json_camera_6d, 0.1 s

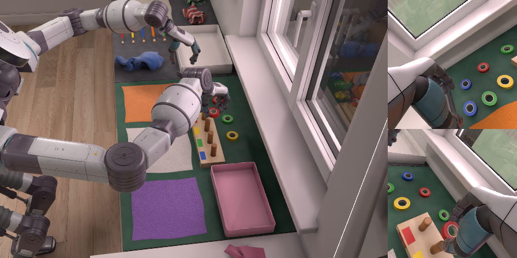R 77 -76 1771, -3 72 69, 76 -43 48, 39, tips 21 27 153, 30 86 155, 6 86 154. L -47 -307 1972, -5 72 69, -98 8 -16, 62, tips 21 -16 153, 30 -99 155, 5 -99 155. Base. Camera 1287, 4 -72 -69
{"right": {"position": [0.077, -0.076, 1.771], "rotation": [-0.644, -0.546, 0.536, 0.764, -0.427, 0.483], "gripper": 0.039, "thumb": [0.021, 0.027, 0.153], "index": [0.030, 0.086, 0.155], "middle": [0.006, 0.086, 0.154]}, "left": {"position": [-0.047, -0.307, 1.972], "rotation": [0.172, 0.685, -0.708, -0.984, 0.083, -0.158], "gripper": 0.062, "thumb": [0.021, -0.016, 0.153], "index": [0.030, -0.099, 0.155], "middle": [0.005, -0.099, 0.155]}, "base": [0.000, 0.000, 0.000]}

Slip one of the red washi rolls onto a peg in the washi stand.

{"right": {"position": [0.061, -0.096, 1.791], "rotation": [-0.527, -0.599, 0.603, 0.849, -0.347, 0.398], "gripper": 0.024, "thumb": [0.022, 0.041, 0.150], "index": [0.030, 0.077, 0.153], "middle": [0.006, 0.081, 0.153]}, "left": {"position": [-0.047, -0.307, 1.971], "rotation": [0.172, 0.685, -0.708, -0.984, 0.084, -0.157], "gripper": 0.062, "thumb": [0.021, -0.017, 0.153], "index": [0.030, -0.099, 0.155], "middle": [0.005, -0.099, 0.155]}, "base": [0.000, 0.000, 0.000]}
